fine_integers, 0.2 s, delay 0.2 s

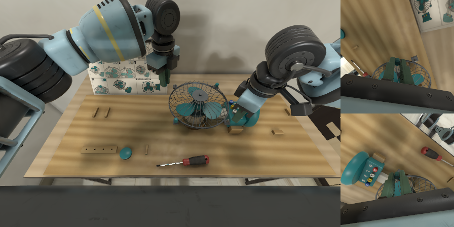R 421 -218 190, 0 0 -100, -70 71 0, 14. L 574 21 201, -1 0 -100, 77 -63 -1, 14. Base. Head 0 55. Camera 202 0 515, 58 0 -82, 0 -100 0
42054,-21786,18956,-11954,29013,52,1354,57368,2119,20102,-28328,-13444,132,1376,0,0,0,11,9544

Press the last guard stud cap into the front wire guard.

42047,-21789,18932,-11955,29009,67,26,60582,-2850,19669,-29001,-12110,48,24,0,14,-1,12,9541
